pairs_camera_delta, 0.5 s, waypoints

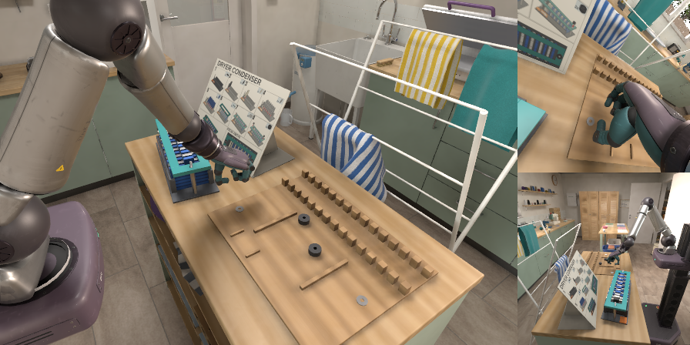R -66 28 880, 0 81 59, 94 -20 28, 16, tips 17 25 106, 17 69 107, 6 43 73, -10 40 65, -21 39 59. Base. Camera 639, 0 -81 -59

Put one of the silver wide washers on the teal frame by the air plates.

position x=+11 y=+63 z=+29 rotation rx=-0.1 ry=+0.1 rz=+0.0 grip=+4 thumb thumb_x=-1 thumb_y=-2 thumb_z=+0 index index_x=+0 index_y=+3 index_z=+1 middle middle_x=+0 middle_y=+0 middle_z=+2 ring ring_x=+0 ring_y=+0 ring_z=+1 little little_x=+0 little_y=+0 little_z=+1 | base forward=+1 left=-1 turn_left=+0.0
